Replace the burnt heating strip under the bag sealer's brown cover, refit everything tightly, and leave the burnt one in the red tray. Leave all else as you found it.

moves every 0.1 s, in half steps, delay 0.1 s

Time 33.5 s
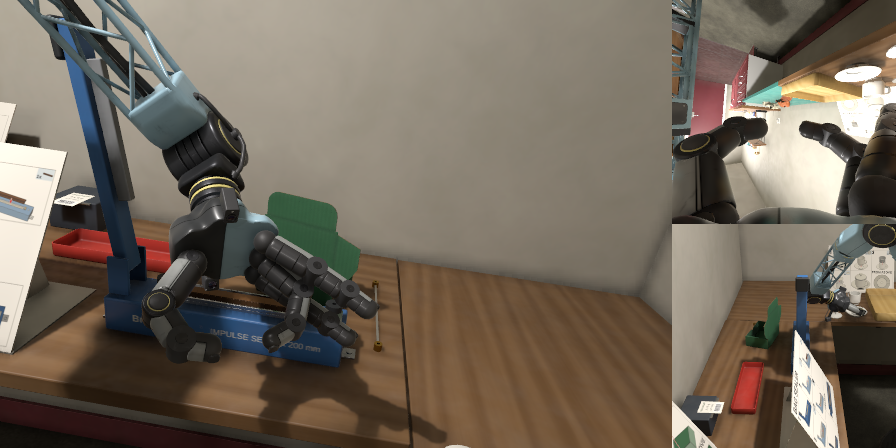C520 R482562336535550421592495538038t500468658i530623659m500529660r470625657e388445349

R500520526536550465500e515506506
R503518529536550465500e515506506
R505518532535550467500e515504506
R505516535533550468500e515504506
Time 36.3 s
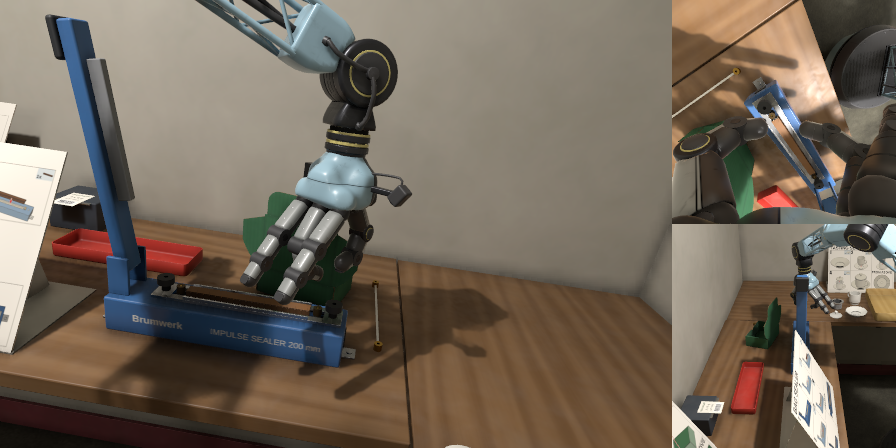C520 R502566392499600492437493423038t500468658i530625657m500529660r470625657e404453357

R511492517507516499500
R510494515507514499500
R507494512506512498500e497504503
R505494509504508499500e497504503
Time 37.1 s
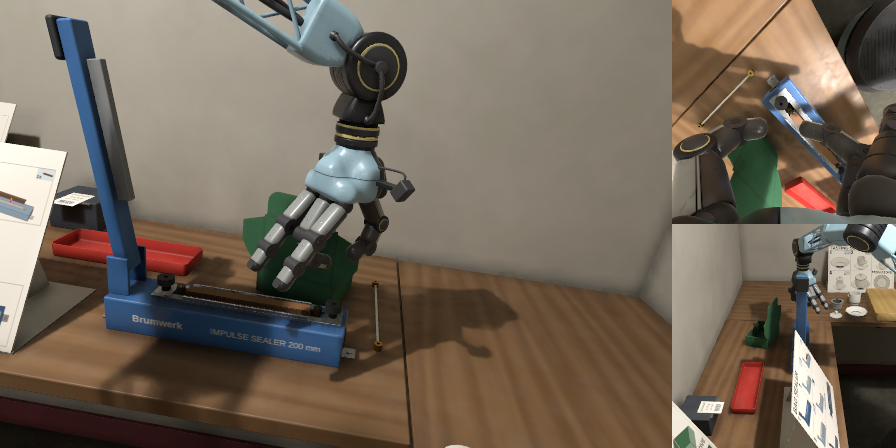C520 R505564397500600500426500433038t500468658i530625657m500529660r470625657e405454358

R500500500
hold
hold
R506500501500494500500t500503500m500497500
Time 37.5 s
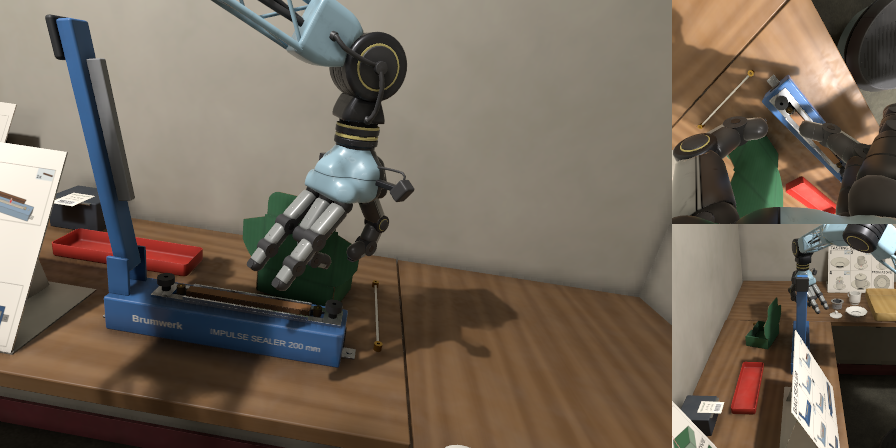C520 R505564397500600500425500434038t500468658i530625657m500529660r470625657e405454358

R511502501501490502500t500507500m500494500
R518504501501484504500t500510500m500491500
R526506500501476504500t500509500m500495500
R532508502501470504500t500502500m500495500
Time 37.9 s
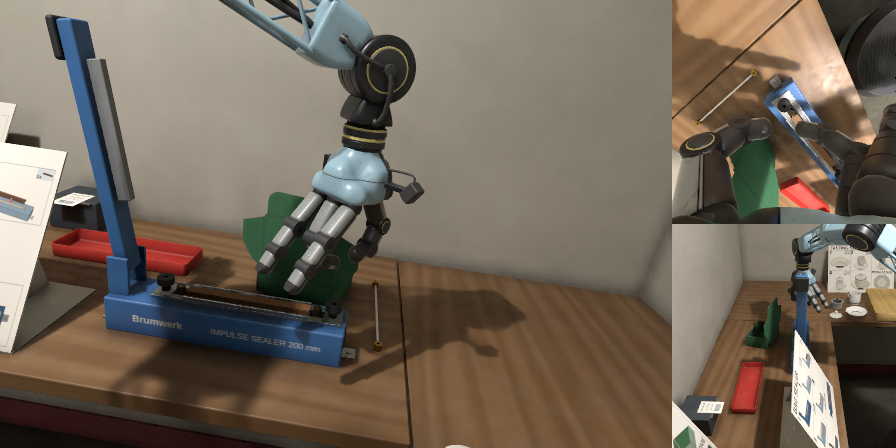C520 R508564397498600500432499427025t500475658i530625657m500523660r470625657e408454358

R537508501501468504500t500501500m500496500
R537508501501466504500t500501500m500497500
R537508501502464506500t500503500
R538508503502464506500t500503498i500498502m500493497r500498502
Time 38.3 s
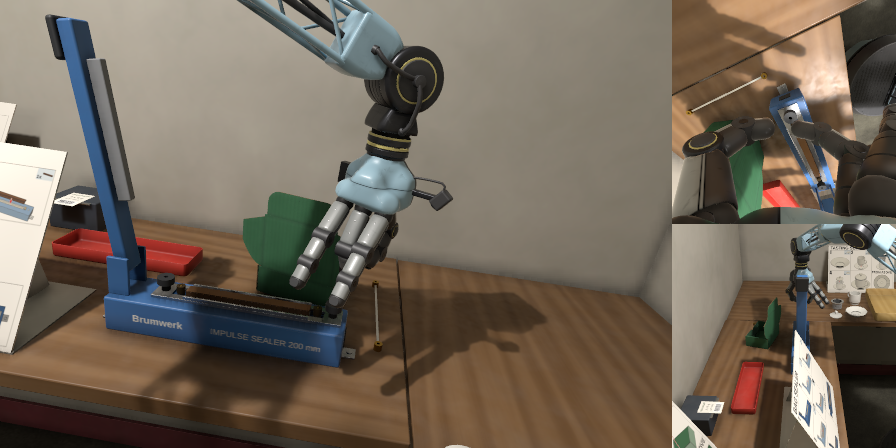C520 R515566398495600499451497413019t500477658i530625657m500519660r470625657e418455357

R538508503502466506500t500501499i500501500m500499500r500501500
R537510504502466506500t500501500m500501501
R535512502502466506500e545518502
R532524502503468503500r500499500e541524506
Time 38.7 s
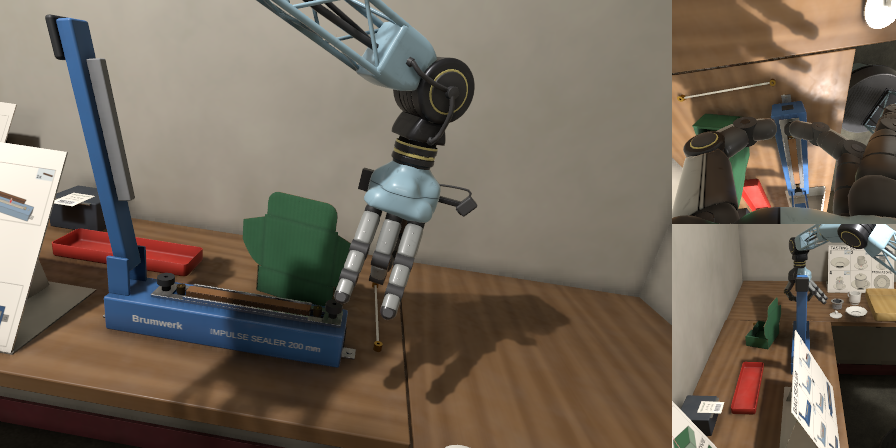C520 R523568398491600498476496403015t500479658i530625657m500517660r470625657e429458357

R527538504503474503500m500501500
R515552506501484502500r500501498
R509560505501492502500r500503497
R501562507r500503497
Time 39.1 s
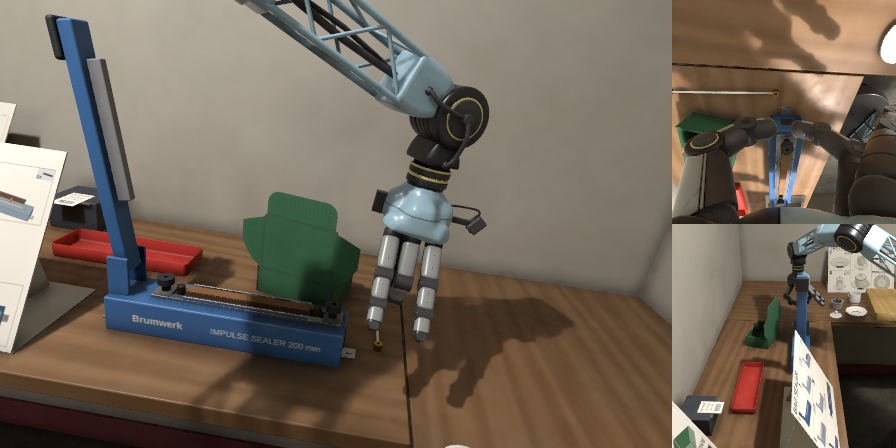C520 R527577399489599497492496400016t500479658i530624657m500519660r470620661e437463358

R499560506
R497550505r500503497
R497538503r500503497
R498518501r500506495
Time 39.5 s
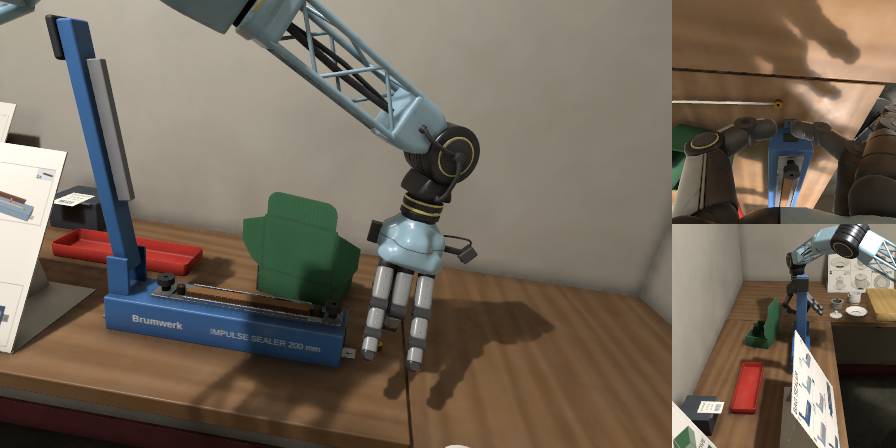C520 R527588400489599497493496400016t500479658i530624657m500519660r470618662e440470361

hold
R500500500
hold
hold
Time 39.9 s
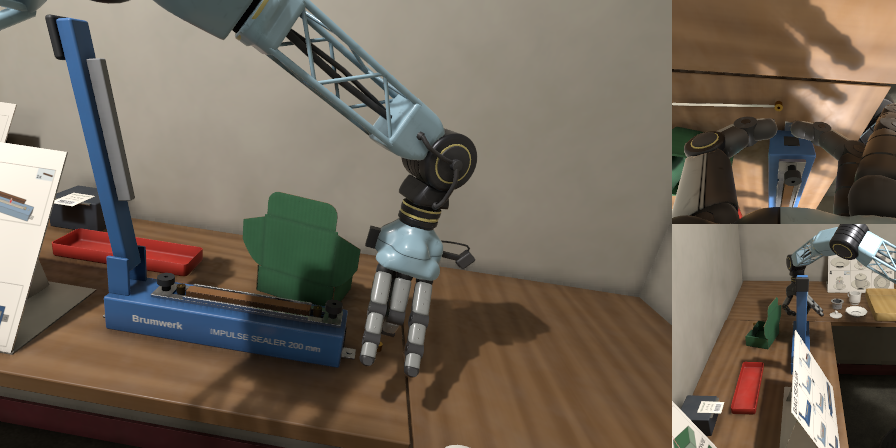C520 R527590401489599498493497400016t500479658i530624657m500519660r470624658e440471361

hold
R500498500
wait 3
R501510502500498500500
R501522504
R501532507
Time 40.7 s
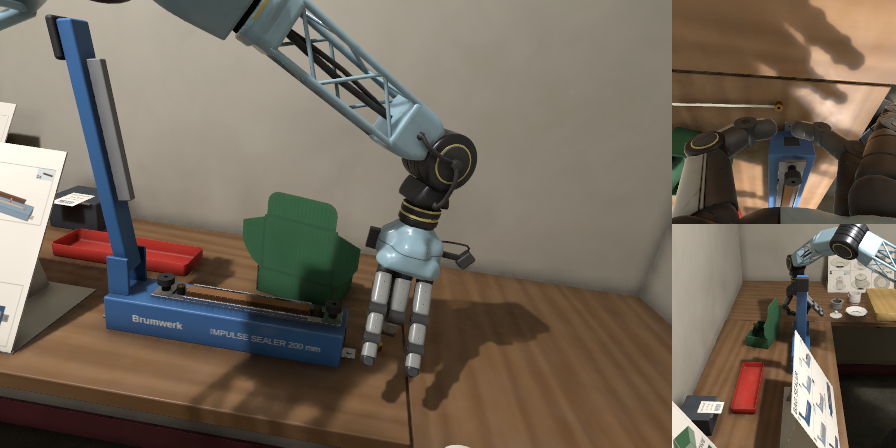C520 R527590401489599498493497400016t500479658i530624657m500519660r470624657e440471362

R501532507499500498500
R501528504e500524513
R501522504
R501518502500498500500
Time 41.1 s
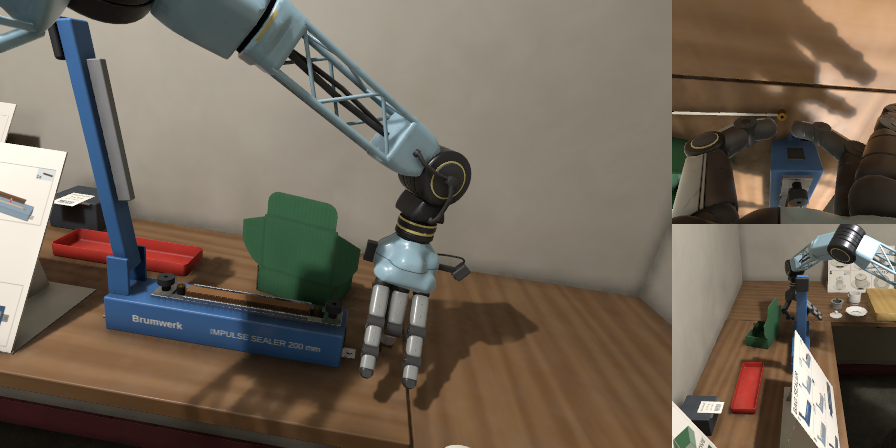C520 R528597402489599497493496400016t500479658i530624657m500519660r470624657e441476364

R500514500
hold
R500502500
hold
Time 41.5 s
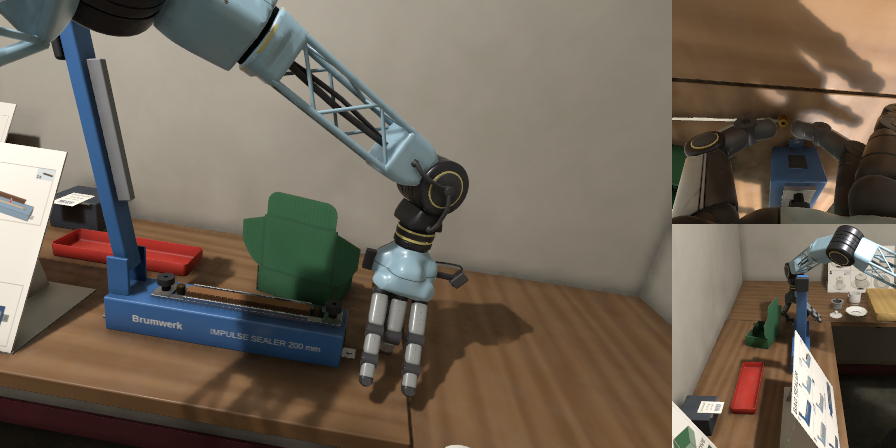C520 R528600402489599497494496400016t500479658i530624657m500519660r470624657e442478364

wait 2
R500502500
R500506500
R500508500
R500508500
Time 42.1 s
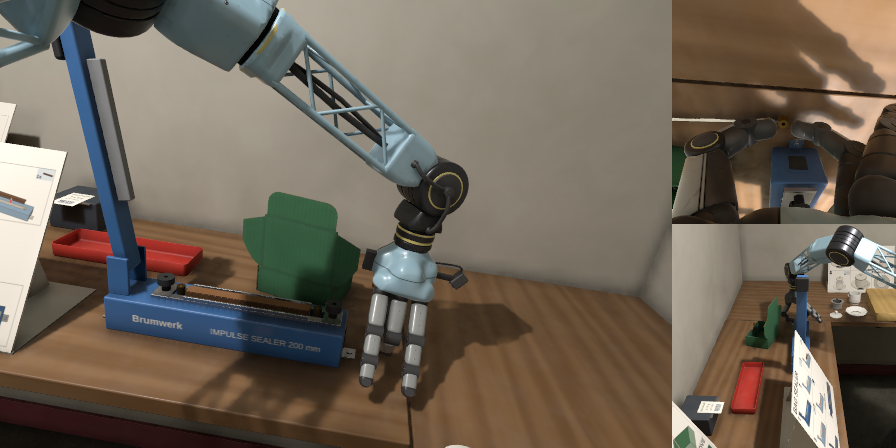C520 R528600402489599497494496400016t500479658i530624657m500519660r470624657e442478364

R499508498
R499508498
hold
R500500500
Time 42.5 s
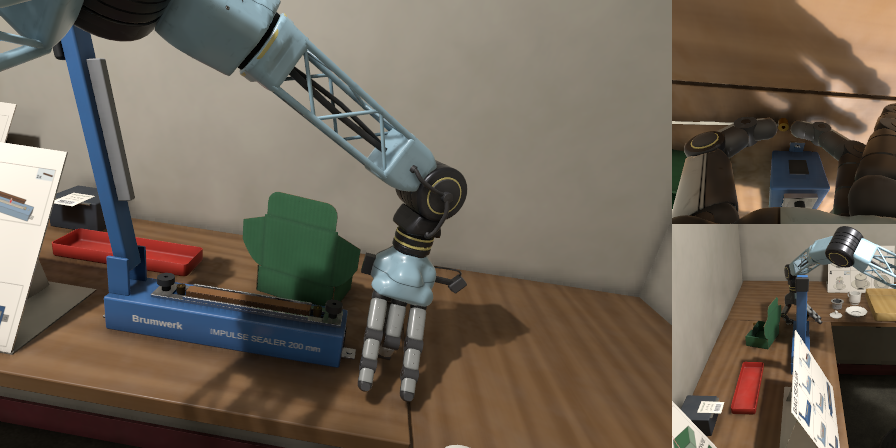C520 R528602402489599497494496400016t500479658i530624657m500519660r470624657e442479365

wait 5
R502498499500502500500
Rt500501500m500498500
Rt500505500m500495500
hold
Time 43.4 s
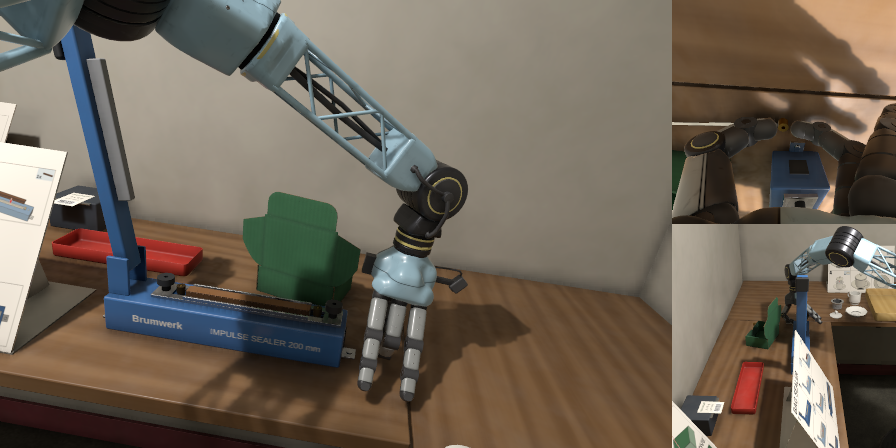C520 R528602402489599497493496400015t500480658i530624657m500518660r470624657e442479365

Rm500495500
Rt500504500m500495500
Rt500504500m500495500
Rt500500499i500499500m500497498
Rt500503497i500497503m500493495r500497503
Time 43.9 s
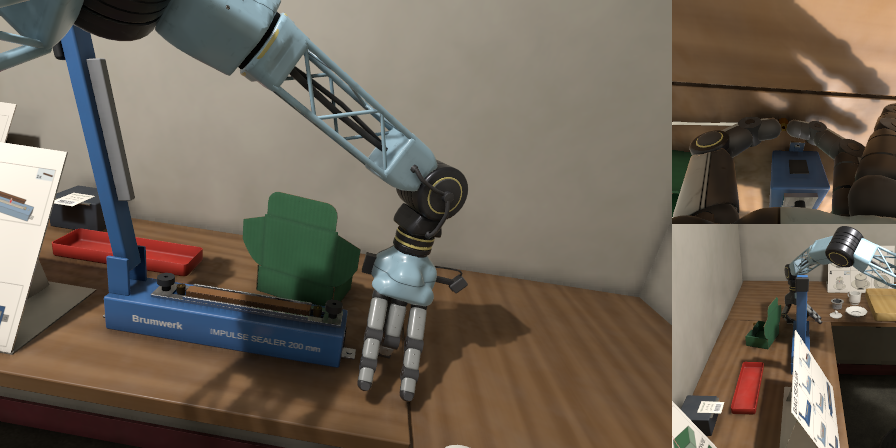C520 R528602402489599497493496400006t500484659i530624657m500514661r470624657e442479365

Rt500505495i500493506m500488492r500493506
Rt500506496i500492506r500491508
Rt500507496i500491507m500487493r500492506
Ri500492506r500492506
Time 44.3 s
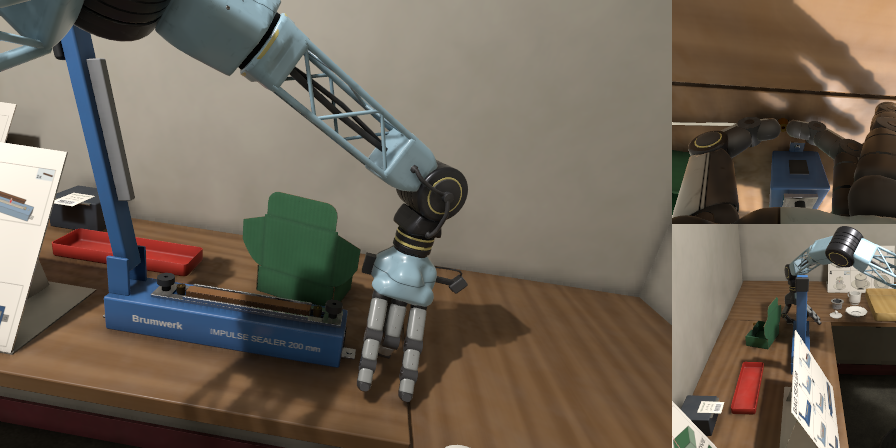C520 R528602402489599497493496400006t500483658i530617663m500513660r470619662e442479365

Ri500492505r500493505
Ri500495503
Ri500496502
Ri500494503r500501499
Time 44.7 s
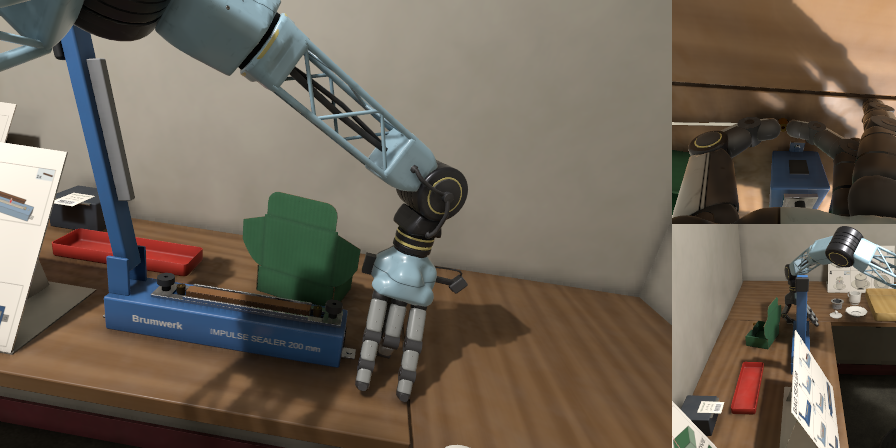C520 R528602402489599497493496400006t500483658i530607670m500513661r470607671e442479365

R500494500
R500488500i500493504
R508488501503496500500i500493503
R516492500503492500500
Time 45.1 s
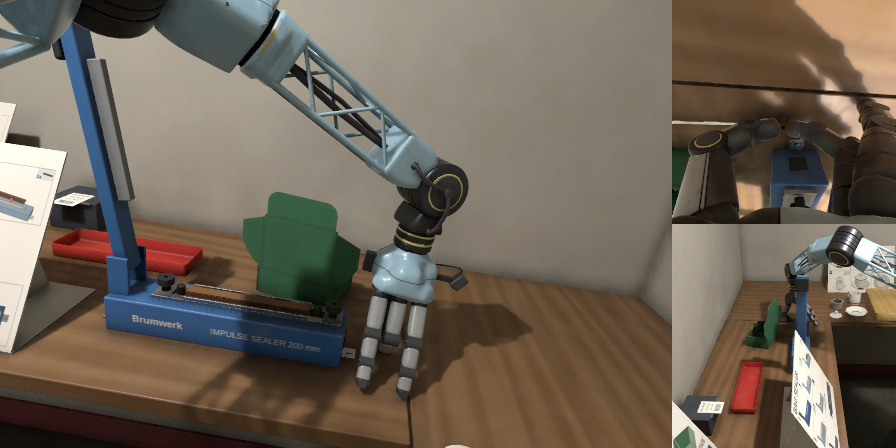C520 R528600402489599497494496400006t500483658i530601674m500513661r470603673e442478364

R526496500500488500500i500496502
R531498500500484500500i500497501m500488493
R538498503500480500500
R542500502500480500500
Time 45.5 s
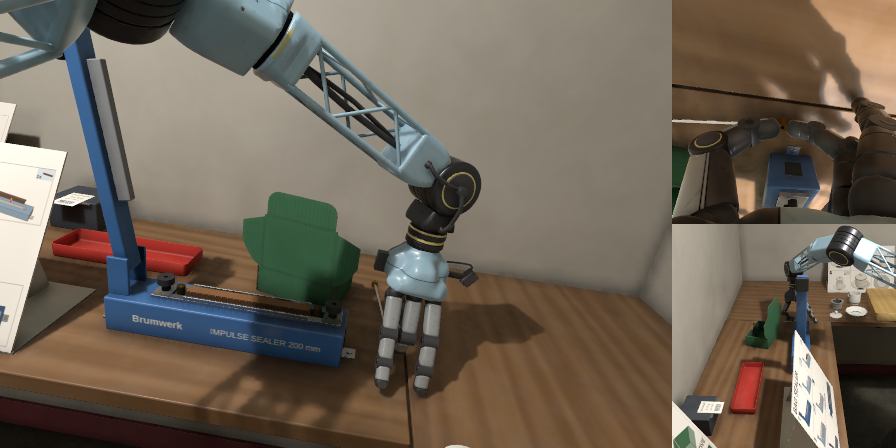C520 R534599402490599496504497400006t500483658i530595676m500513661r470603673e446479363

R539500504501480502500
R536502507503480500500
R532500505502484499500
R525502503500488500500
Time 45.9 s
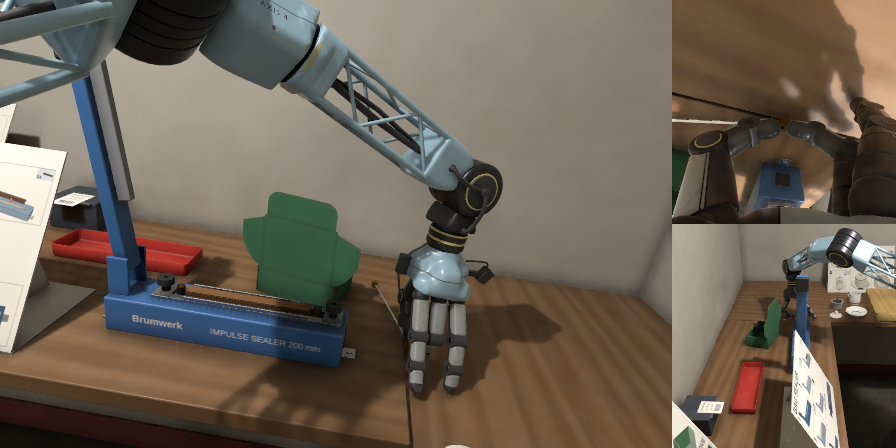C520 R542600403490599495518497402006t500483658i530594676m500513661r470603673e453483362

R518504503500492500500
R513506503502494499500
R506508501
R502510499
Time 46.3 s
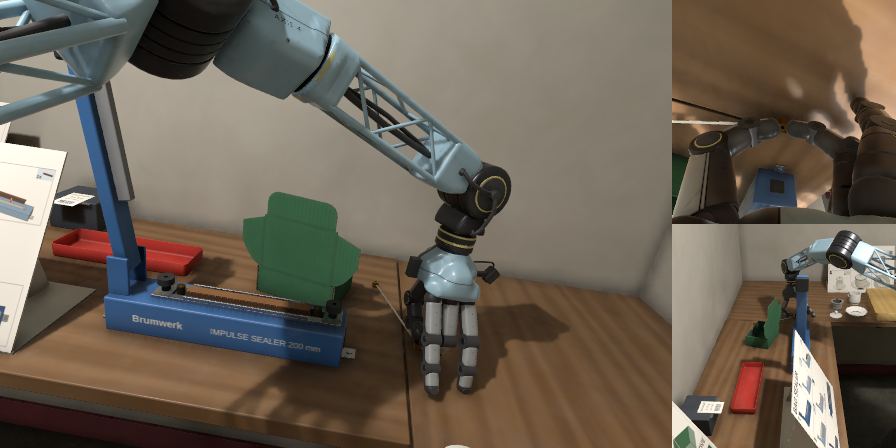C520 R545600404491599494524497403006t500483658i530595676m500513661r470603673e457486361

hold
R500508500
hold
hold
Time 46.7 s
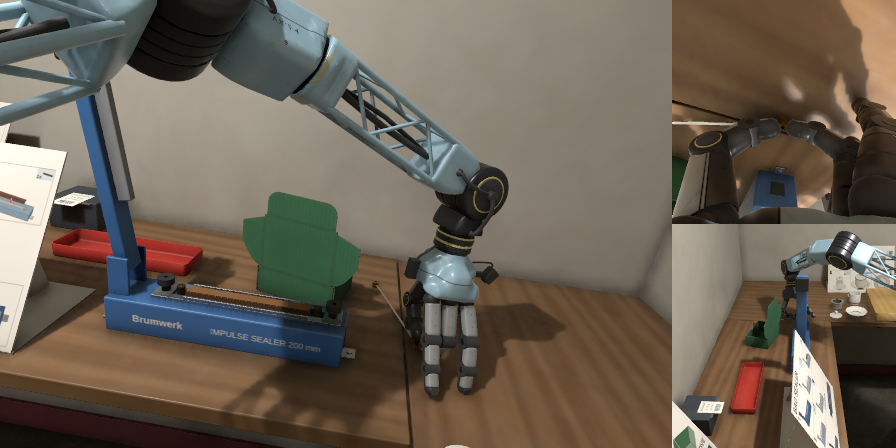C520 R545601404492599494524496403006t500483658i530596675m500513661r470603673e457486362

R500500500500500500500
hold
hold
hold
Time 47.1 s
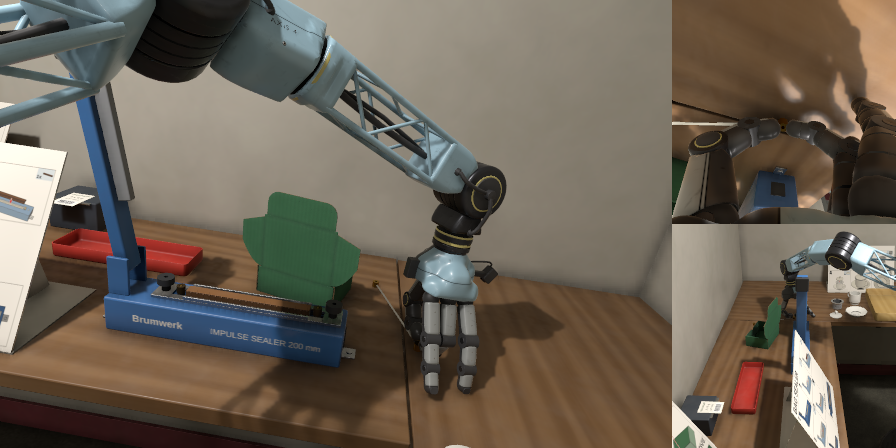C520 R545601404492599493524495403006t500483658i530596675m500513661r470603673e456487362

hold
hold
R500500500500500500500
hold
hold
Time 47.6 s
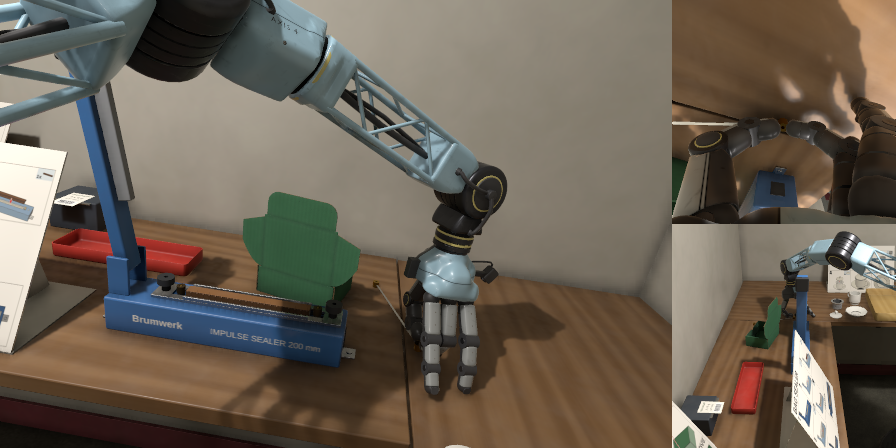C520 R545601404492599493524495403006t500483658i530595676m500513661r470603673e456487362

hold
Rt500506497m500489494r500505497
Rt500503499m500495498r500502499
Rt500499500i500500501m500501500r500499500
Ri500500501r500498501
Ri500499500
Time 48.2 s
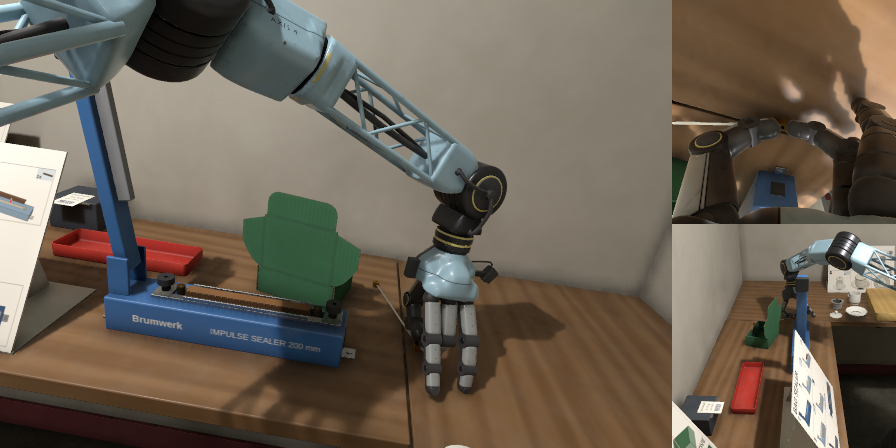C520 R545601404492599493524495403006t500483658i530596676m500513661r470604673e456487362

Rt500498500i500501499m500502500
Rt500497500i500502498m500504500r500503498
Rt500496500i500504498m500505500
Ri500504498
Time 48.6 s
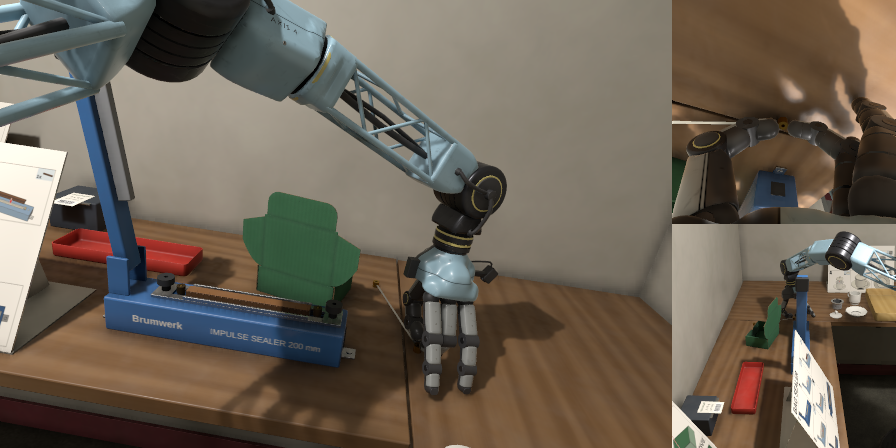C520 R545601404492599493524495403011t500481658i530597675m500516661r470604673e456487362

hold
Ri500507497r500505497
Ri500515491r500512492
Rt500501500i500518488m500500499r500514490
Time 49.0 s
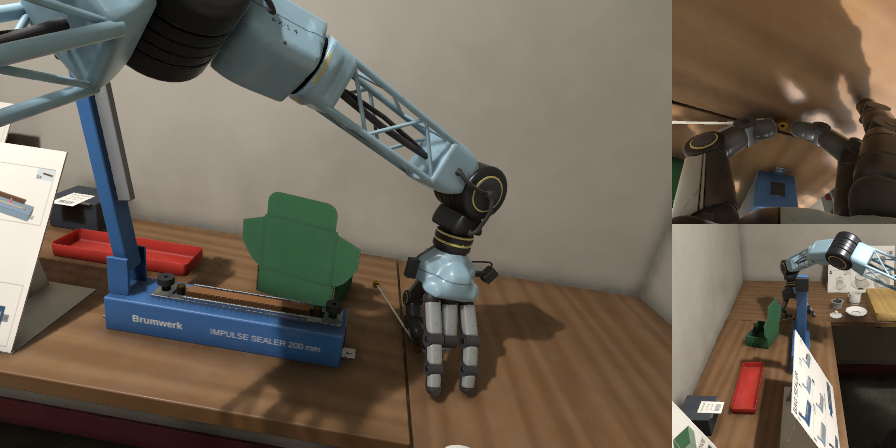C520 R545601404492599493524495403017t500479658i530603672m500519661r470608670e456487362

Ri500515489r500512490
Ri500510492r500507494
Ri500506495r500505496
R500494500501500502500i500504497
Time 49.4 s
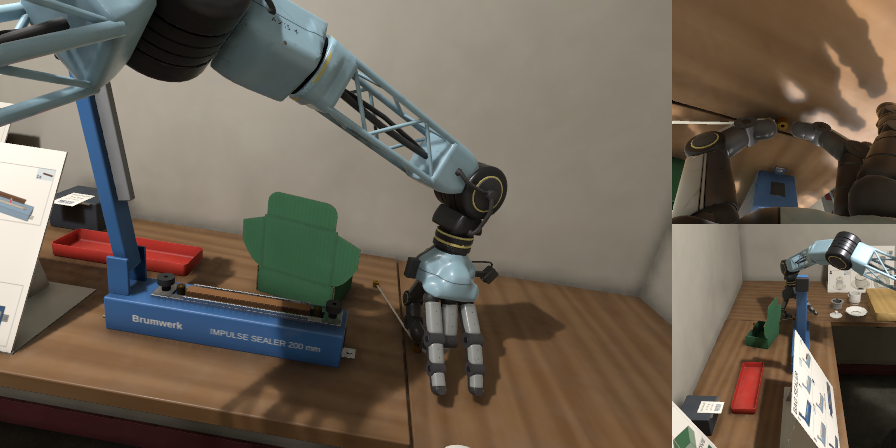C520 R545601404492599493524495403016t500479658i530620660m500518660r470618663e456486362

R500486497503500503500t500499500m500501500r500505496
R499476496501502502500t500495500i500502499m500505500r500503497
R497468497502506499500t500492500i500502499m500508500
R492460496502514496500t500490500m500510500r500502498
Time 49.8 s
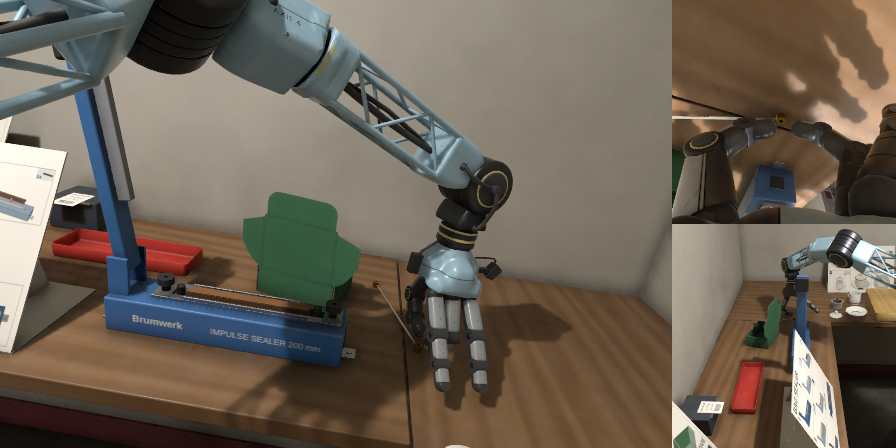C520 R545597404491599494523496403020t500477658i530624657m500521660r470622659e457485361

R489454493502522496500t500492500r500504496
R485446491501530494500
R484438493501534494500
R481434489502536493500
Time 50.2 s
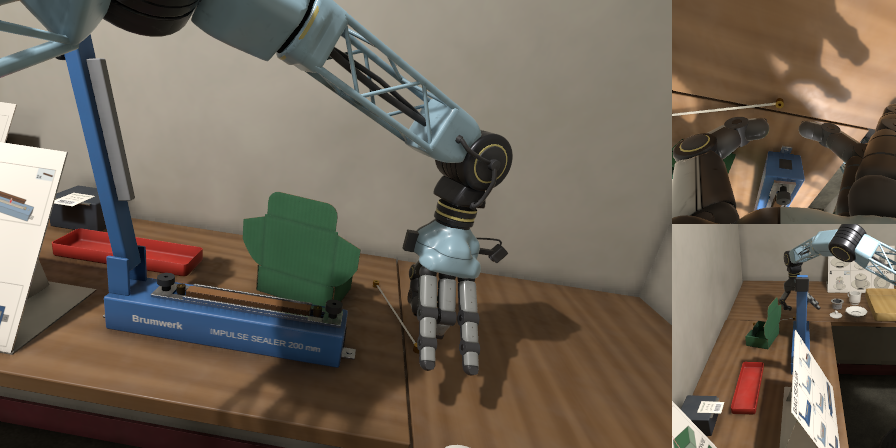C520 R543587402494600497505498400037t500469658i530625657m500529660r470622659e451477360

R480436488502536493500
R476444489501536494500r500503497
R468454492499536496500e444470501
R458466493499536496500r500504496e440476505
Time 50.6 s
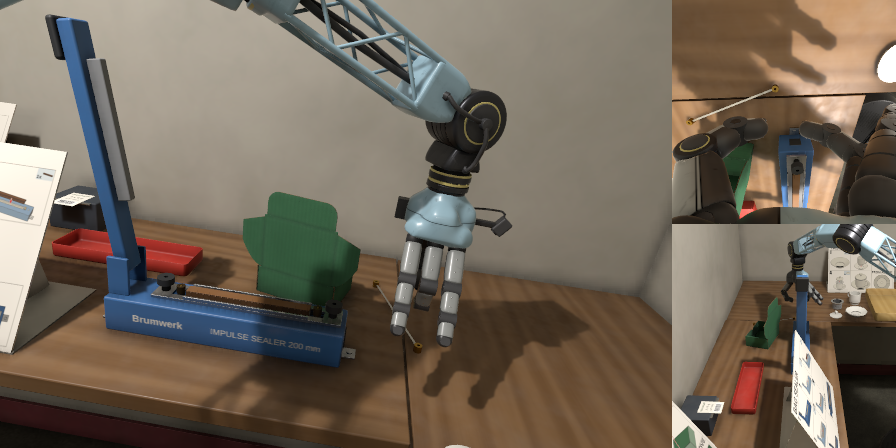C520 R538575400498600500478500402038t500468658i530625657m500529660r470622660e442466358

R448474493497536497500
R438486493499536498500
R432494493500536500500
R428500494498536501500
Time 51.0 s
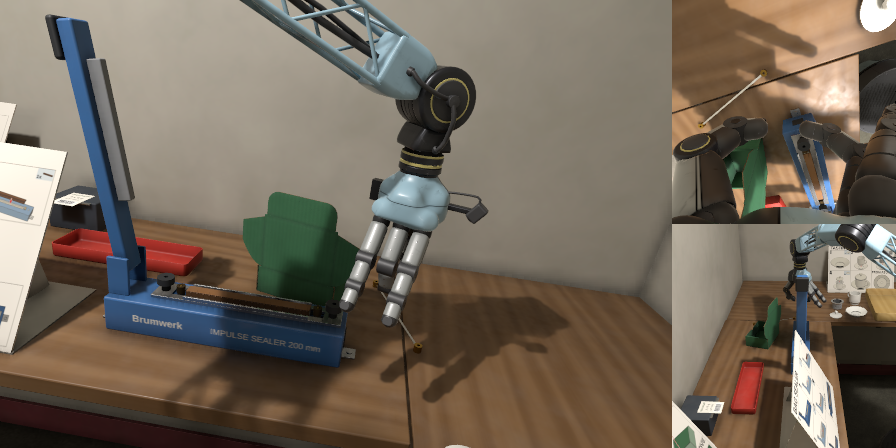C520 R527570399500600501453501412038t500468658i530625657m500529660r470621660e429461359

R427502495497536500500
R431502497497534500500
R438502496498530501500
R455502495498522501500e456498502
